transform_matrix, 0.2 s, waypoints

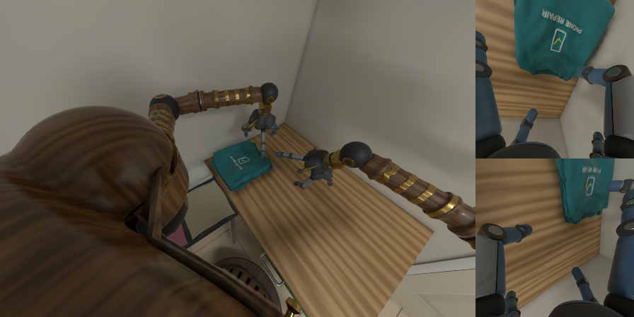R 633 101 1031, 21 43 -88, 93 19 31, 123, tips 0 -72 179, 145 0 158, 0 70 179, -146 0 157. L 701 399 1042, 16 15 -98, -68 74 0, 122, tips 0 71 179, 146 0 157, 0 -71 179, -145 0 158. Base. Head 40 50. Camera 97 52 1648, 49 41 -77, 64 -77 0
right matrix: -0.299 0.932 0.207 0.633 0.885 0.190 0.426 0.101 0.357 0.310 -0.881 1.031; gripper: 0.123; thumb: 0.000 -0.072 0.179; index: 0.145 0.000 0.158; middle: 0.000 0.070 0.179; ring: -0.146 0.000 0.157
left matrix: -0.719 -0.677 0.158 0.701 -0.660 0.736 0.150 0.399 -0.218 0.004 -0.976 1.042; gripper: 0.122; thumb: 0.000 0.071 0.179; index: 0.146 0.000 0.157; middle: 0.000 -0.071 0.179; ring: -0.145 0.000 0.158
base: 0.000 0.000 0.000
head: 0.697 0.872

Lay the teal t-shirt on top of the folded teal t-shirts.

right matrix: -0.529 0.826 0.194 0.579 0.814 0.431 0.389 0.089 0.237 0.364 -0.901 1.025; gripper: 0.175; thumb: 0.000 -0.100 0.179; index: 0.146 0.000 0.158; middle: 0.000 0.100 0.179; ring: -0.146 0.000 0.158
left matrix: -0.738 -0.658 0.150 0.644 -0.635 0.752 0.174 0.408 -0.228 0.033 -0.973 1.046; gripper: 0.175; thumb: 0.000 0.100 0.179; middle: 0.000 -0.100 0.179; ring: -0.146 0.000 0.157
